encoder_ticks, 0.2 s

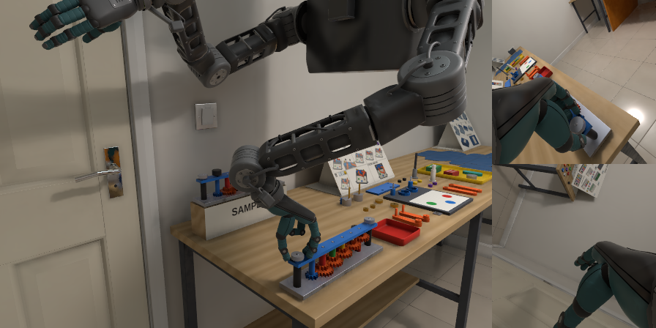R joints 63 11 -46 79 0 -80 -29, 744 -135 534, 53 -72 -44, 75 64 -15, 96, tips 15 -12 123, 21 106 124, 4 106 125, -13 107 122. L joints 52 19 -87 66 80 -99 -149, 412 130 93, 0 -1 -100, 94 -33 0, 36, tips 16 -22 124, 24 -72 126, 6 -72 125, -10 -40 65. Torso joints 634. Base. Camera 923 579 451, -62 -75 -23, -77 64 -2
2767,2169,1529,2950,2045,1142,1714,96,15,-12,123,21,106,124,4,106,125,-13,107,122,2643,2260,1056,2804,2954,919,352,36,16,-22,124,24,-72,126,6,-72,125,-10,-40,65,634,0,0,2048

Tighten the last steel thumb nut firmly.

2767,2169,1529,2950,2045,1142,1714,96,15,-12,123,21,106,124,4,106,125,-13,107,122,2643,2263,1057,2811,2955,917,356,35,15,-22,124,24,-71,126,6,-72,125,-10,-41,65,634,0,0,2048
